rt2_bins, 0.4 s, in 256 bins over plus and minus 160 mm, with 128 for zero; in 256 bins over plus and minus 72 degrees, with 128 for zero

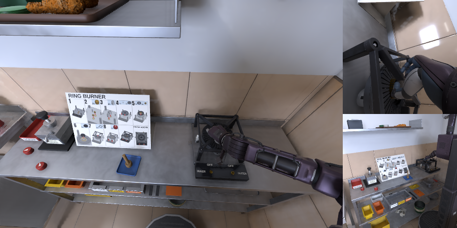R 490 -185 128, 37 -26 -89, 77 63 13, 17, tips 14 19 91, 14 60 92, 6 37 59, -8 34 52, -18 33 47. Base. Camera 130 1 681, 67 4 -74, 5 -100 0

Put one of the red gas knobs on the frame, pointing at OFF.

0 128 128 133 128 128 128 205 128 128 128 128 126 128 128 127 129 128 128 130 128 128 128 128 128 128
